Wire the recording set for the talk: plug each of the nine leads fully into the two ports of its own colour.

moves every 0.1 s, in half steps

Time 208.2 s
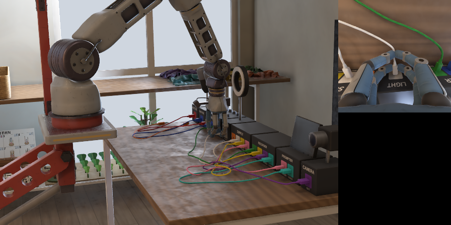C511 R541624749498600507471493595000t518496645i518506645m482512646r482489645e499482716

R496500498t500485501i500513501m500506500r500493501
Rt500488502i500512502m500505501r500493502
R496500500t500496501i500505501m500503500r500496501
Rt500501500m500501500r500499500
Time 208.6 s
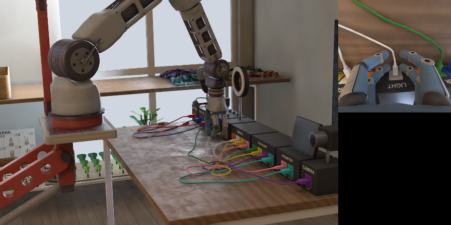C511 R541624749498600507471493595022t518480647i518519647m482518647r482482647e499482716

Ri500498500m500499500r500501500
hold
Rr500501500
R496492500
R486476501
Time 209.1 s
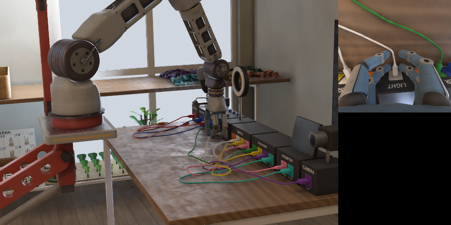C511 R540624749498600507471493595018t518483646i518517647m482517647r482483647e499481715

R474464516t500498500i500502500m500502500r500498500
R462462543
R459472573498492500500
R459484593498482498500
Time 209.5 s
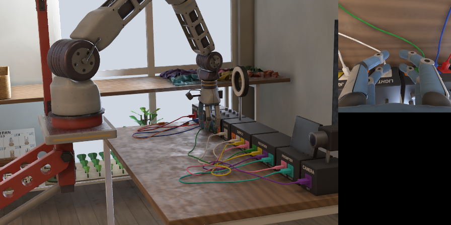C511 R534617756498600507469493595022t518481647i518519647m482519647r482481647e492476718

R464496605498474498500
R462500607496472498500
R464502607496470498500
R464500607498470498500
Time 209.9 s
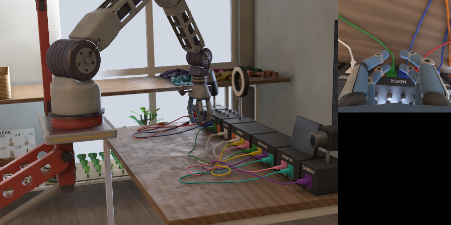C511 R527616777499600504452496587022t518481647i518519647m482519647r482481647e486481730

R466500607498472498500
R464498607498472498500
R464500607498472498500
R464500607498470498500
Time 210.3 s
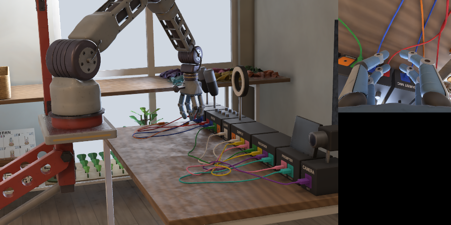C511 R520616799500600502435499576022t518481647i518519647m482519647r482481647e479488741

R467502603498474498500
R469504596498482498500
R475514580500490500500
R480526560
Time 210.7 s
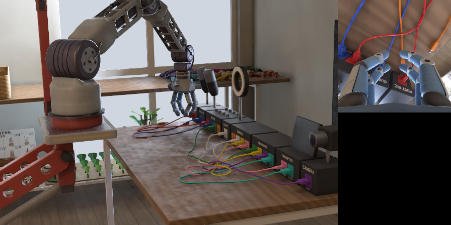C511 R514617816501600500426501567022t518481647i518519647m482519647r482481647e474499751

R489532537
R494530518
R497520506
R500510500
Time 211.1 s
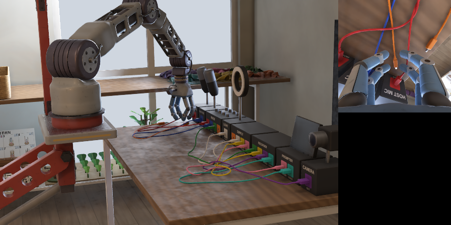C511 R512623823500600500425500566022t518481647i518519647m482519647r482481647e474506754

hold
hold
hold
R500512500500494500500
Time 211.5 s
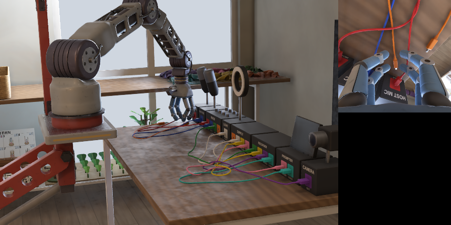C511 R512624823500600501425500566022t518481647i518519647m482519647r482481647e474506754

R498524500500490500500t500502500i500498500m500498500r500503500
R498530498498490500500t500505500i500495500m500495500r500506500
R498526500500494500500m500495500
R500520500500496500500t500505500i500495500m500495500r500506500
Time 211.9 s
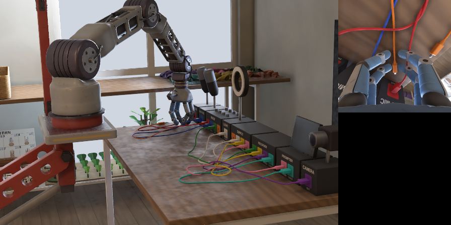C511 R512629823500600500421500562014t518485647i518515647m482515647r482486647e474509755

R500514500t500505500i500495500m500495500r500505500
Rt500501500i500498500m500498500r500503499
Rt500509496i500486494m500485494r500515493
Rt500518491i500474486m500472485r500528485
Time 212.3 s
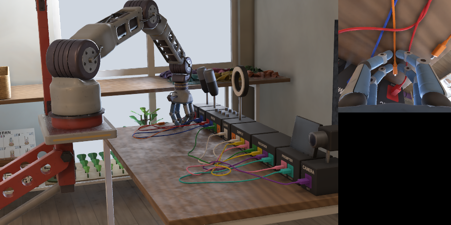C511 R512630823500600500421500561000t518491645i518507645m482512647r482489646e475510756

Rt500522488i500469481m500466480r500534480
Rt500517491i500475485m500468482r500532482
R500492500t500524485i500465475m500459472r500542471
R500476500t500530479i500459465m500451460r500548460
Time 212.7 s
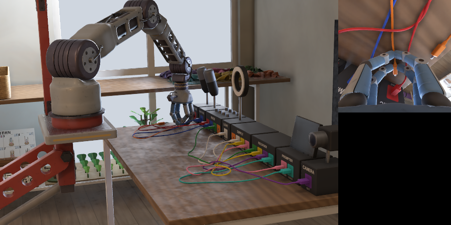C511 R512629823500600500421500561000t518494644i518504643m482511646r482490646e475510756

R503454492500502500500t500530477i500459464m500451458r500549458
R506438474500506500500
R512438451500514500500t500530478m500451459
R519458425500524500500
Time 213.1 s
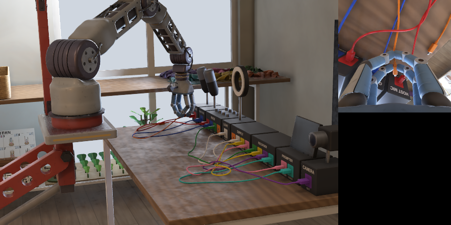C511 R513618816501600501425500566000t518495644i518504643m482511646r482490646e474500751

R522480408500532500500
R523494400498536502500
R523498400498538502500
R525502398498538500500
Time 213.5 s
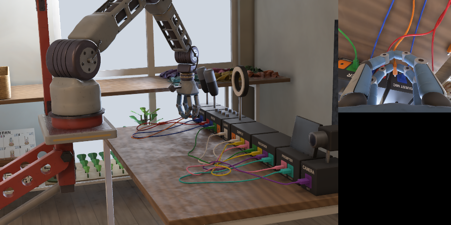C511 R518616796500600500444500583000t518495644i518504643m482511646r482490646e478488742

R525500398500538500500
R527500400500536500500
R527500404500534500500
R524504408498530500500
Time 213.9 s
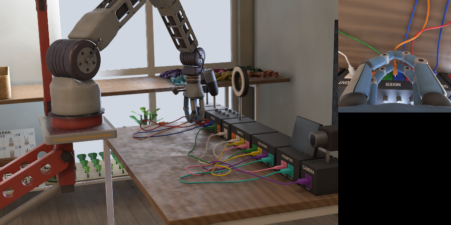C511 R523617776500600501466500594000t518495644i518504643m482511646r482490646e483480733

R523512420498522500500
R522524438
R520530462
R514532481
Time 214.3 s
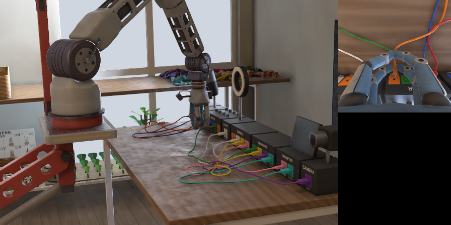C511 R527621765500600500472500596000t518495644i518504643m482511646r482490646e488480727

R510524497
R510512503
R512502503
R510500503
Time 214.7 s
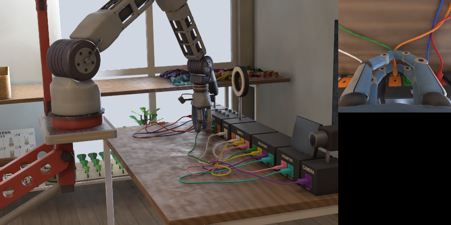C511 R529623765500600500472500596000t518495644i518504643m482511646r482490646e490482728

R508500503
R506500503
hold
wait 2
R502500500
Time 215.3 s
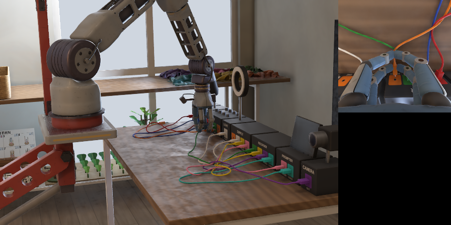C511 R530624766500600500472500596000t518495644i518504643m482511646r482490646e490483728

R506500501
R510500501502502500500
R512500501
R512500503
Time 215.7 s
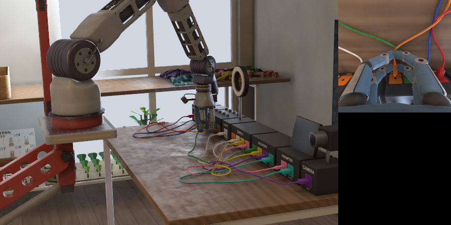C511 R532624766500600500473500596000t518495644i518504643m482511646r482490646e491483728

R512500503
R512500503
R512500503
R510500503
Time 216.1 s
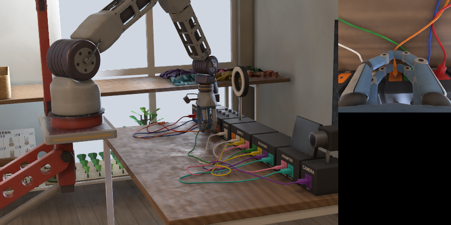C511 R534624767500600500473500596000t518495644i518504643m482511646r482490646e492485728

R512500503
R514500503
R516500505
R516500505
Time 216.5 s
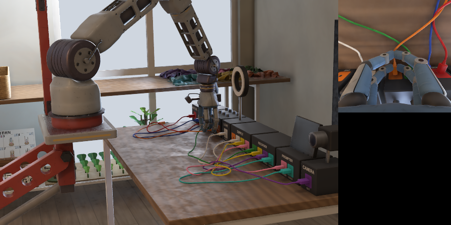C511 R535624767500600500473500596000t518495644i518504643m482511646r482490646e493485728

R516500505
R520500506
R524500506
R500502500500500500500
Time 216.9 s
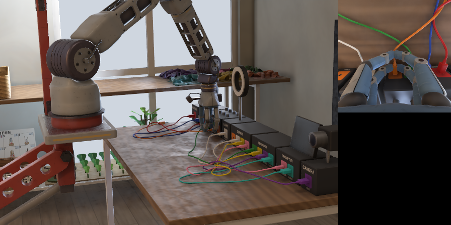C511 R536624767499600500473500596000t518495644i518504643m482511646r482490646e493486728

R500500500
hold
hold
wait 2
R502500500500500498500
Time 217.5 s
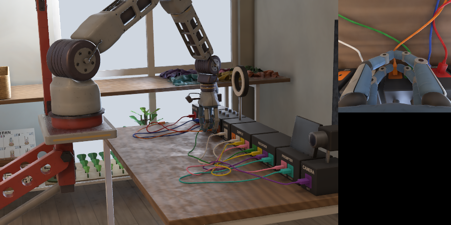C511 R536623767499600500473500596000t518495644i518504643m482511646r482490646e493486728

R500500500t500524484i500466474m500457469r500543469
Rt500509495i500486492m500478488r500522488
R502500500t500493502i500507502m500500499r500499499
Rt500490503i500512504m500505501r500494501
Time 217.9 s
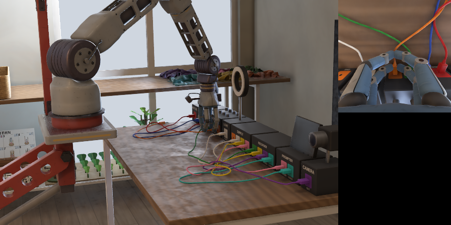C511 R536623767500600500473500596000t518493644i518505643m482512646r482489646e493485728

Rt500490503i500514504r500494501
Rt500495502i500513503m500504501r500495501
Ri500506501m500502500r500498500
Ri500499500m500501500
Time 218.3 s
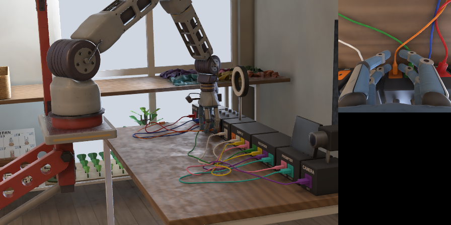C511 R536623767500600500473500596018t518484647i518519647m482516647r482484647e493485728

Rm500499500r500501500
hold
hold
hold
R490482499
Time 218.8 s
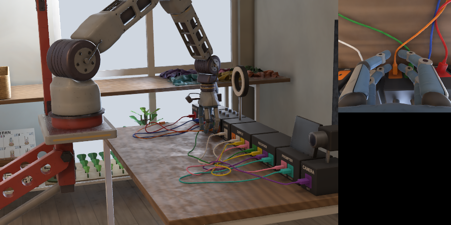C511 R536623767500600500473500596015t518485647i518516647m482516647r482484647e493485728

R480464502t500499500i500501500m500501500r500499500
R460448520t500496500i500503500m500504500r500497500
R444452543500498500500
R431466570500492500500m500503500
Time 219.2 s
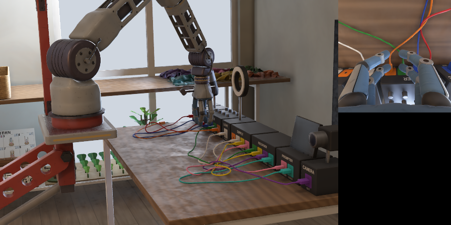C511 R529615771500600500472500596020t518482647i518518647m482518647r482482647e486479728

R430486588500486500500
R429498596500482500500r500499500
R429498598502482500500
R429500598502480500500
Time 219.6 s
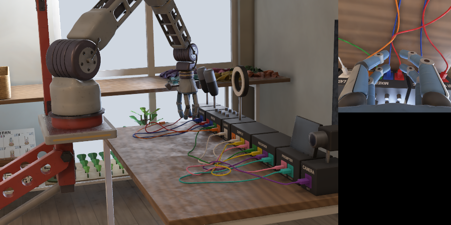C511 R515613789501600500462500593022t518481647i518519647m482519647r482481647e477480737

R431500598500480500500
R431500598500482500500
R431500596500482500500
R431500596502482500500
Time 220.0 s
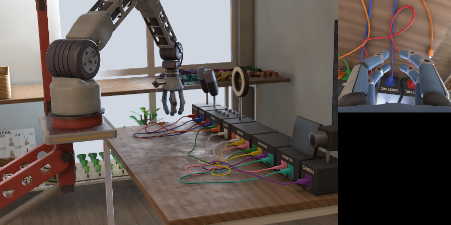C511 R501613809501600500450500587022t518481647i518519647m482519647r482481647e468486747

R431502596502482500500
R435508593502486500500
R442520581500490500500
R459536559
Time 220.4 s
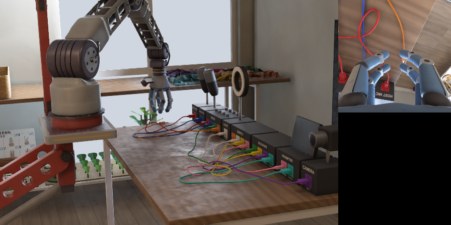C511 R488615827501600500442500581022t518481647i518519647m482519647r482481647e460495756

R475546536
R488544517
R495532506
R500516500
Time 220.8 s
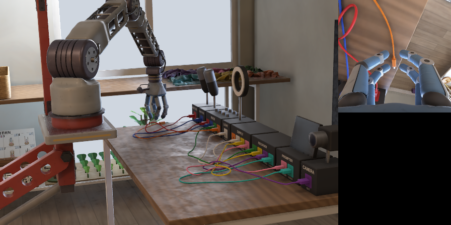C511 R484623832501600500441500581022t518481647i518519647m482519647r482481647e458503760

hold
hold
hold
R500512498500498502500
R500524498t500503500i500497500m500498500r500502500
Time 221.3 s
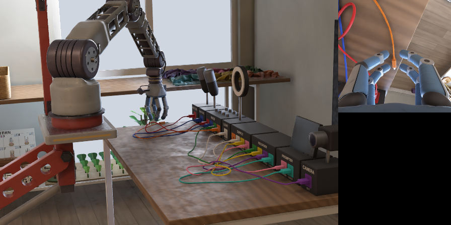C511 R484624832501600501441500581022t518481647i518519647m482519647r482481647e459504760

R502530498t500506500i500494500m500494500r500506500
R500526500t500506500
R500520500t500506500i500494500m500494500r500506500
R500512500t500502499i500498499m500498499r500502499
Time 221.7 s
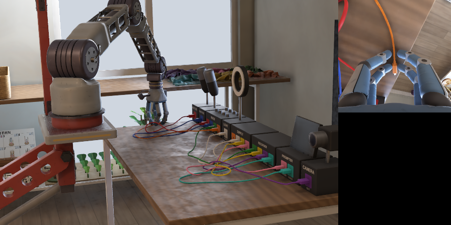C511 R484630832500600500441500580010t518487647i518513647m482514647r482486647e459508761

R500504500t500509496i500487495m500488495r500512495
Rt500516493i500478489m500477489r500522489
Rt500521489i500470483m500469483r500531483
Rt500519489i500473483m500469482r500531482
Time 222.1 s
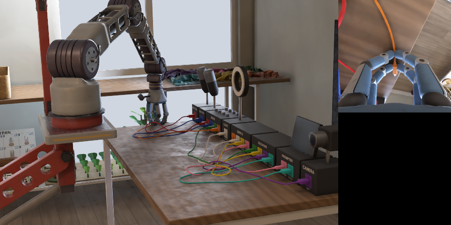C511 R484630832500600500441500580000t518494645i518506644m482511646r482489645e459508761

R500500500t500517491i500475485m500470484r500529484
R500490500t500525484i500465474m500460472r500540472
R500472500t500531478i500458464m500453462r500547462
R503448494t500531477i500458462m500452460r500547460
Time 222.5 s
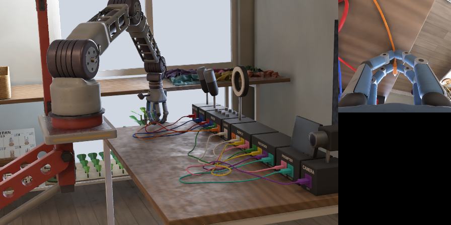C511 R484628832500600500441500580000t518495644i518505644m482511645r482490645e459506761

R507428485
R520428462r500547461
R534444435500504500500
R544468412500506500500
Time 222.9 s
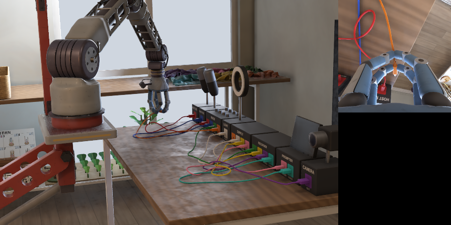C511 R488615825500600501441500581000t518495644i518505644m482511645r482490645e460493755

R549484402500510500500
R549496400498512500500
R551502400498512500500
R551502400498512500500
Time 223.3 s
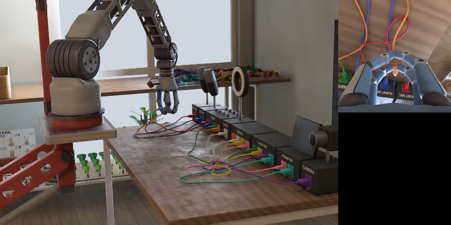C511 R498613805500600501447500585000t518495644i518505644m482511645r482490645e467482745

R551500400500512500500
R549500400500512500500
R549500400500512500500
R551500400498512500500
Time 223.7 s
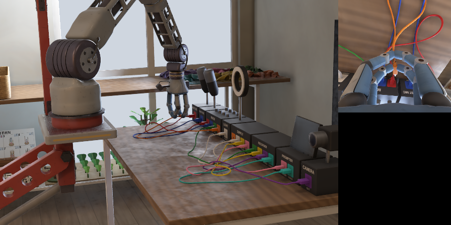C511 R508613785500600501455499589000t518495644i518505644m482511645r482490645e474476735

R551500400498512500500
R551500400498512500500
R549500400500512500500
R551500400500512500500
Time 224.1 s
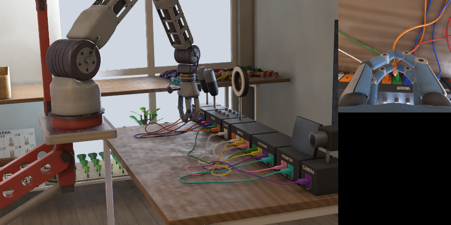C511 R518613764500600501462499593000t518495644i518505644m482511645r482490645e481471725

R551502400498514500500
R551500400498512500500
R549500400498510500500
R551504404500508498500
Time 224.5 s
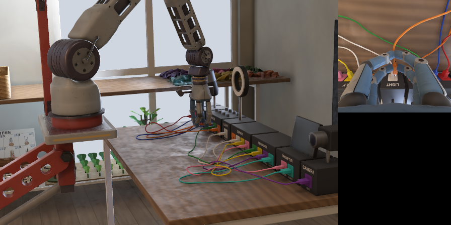C511 R528613744500600501470499595000t518495644i518505644m482511645r482490645e488469714

R548516412
R542528432
R532542457498500500500
R522544480
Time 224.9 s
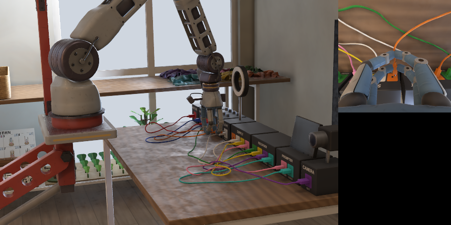C511 R537618730500600501472499596000t518495644i518505644m482511645r482490645e496472707

R515538493
R512524501
R512510503
R512502505
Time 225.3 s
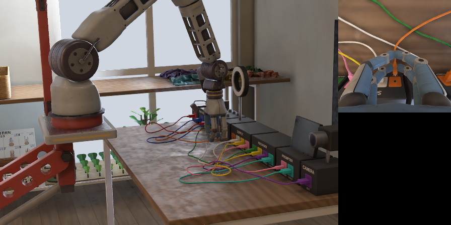C511 R539624730500600500472500596000t518495644i518505644m482511645r482490645e500477708

R510500503
R506500503
R506498501
hold
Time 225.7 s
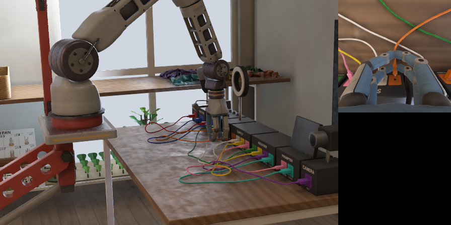C511 R541624730500600500472500596000t518495644i518505644m482511645r482490645e500477708

R502500500
Ri500458462
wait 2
R502500500
R504502500500500498500
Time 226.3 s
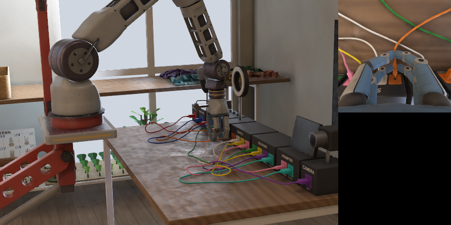C511 R541624730501600500472500596000t518495644i518505644m482511645r482490645e501477708

R508502501
R508502501500498498500
R510500503502498498500
R510500503
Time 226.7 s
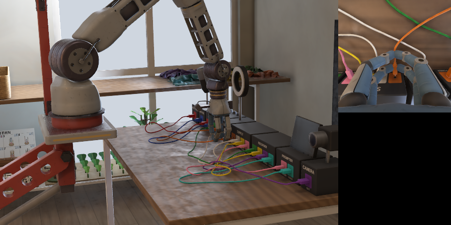C511 R543624730502600501471499596000t518495644i518505644m482511645r482490645e501478708

R510500503
R510500503
R510500503
R512500503i500458463
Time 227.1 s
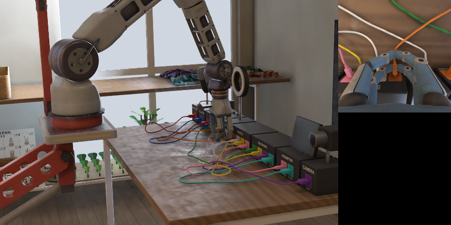C511 R545624731502600501471499596000t518495644i518504644m482511645r482490645e502479708

R514498505
R516498505
R516498505500500498500
R520500506
